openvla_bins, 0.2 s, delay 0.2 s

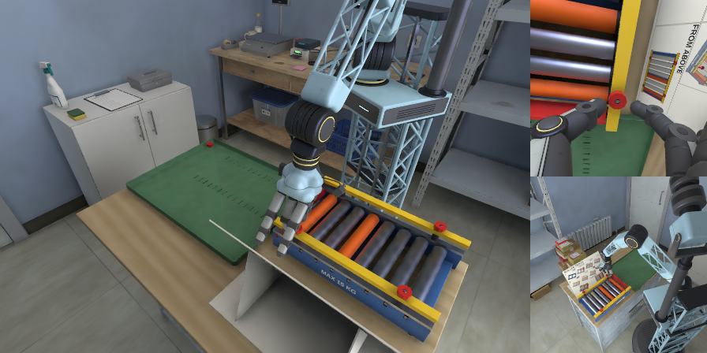R 83 116 795, -4 83 56, -58 44 -69, 33, tips 0 -29 176, 30 124 157, 0 27 178, -30 125 157. Base. Camera 715, 0 -80 -60

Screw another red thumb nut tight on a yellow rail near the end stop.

128 129 129 129 67 82 56 128 128 128 128 128 128 128 128 128 128 128 128 128 128 128
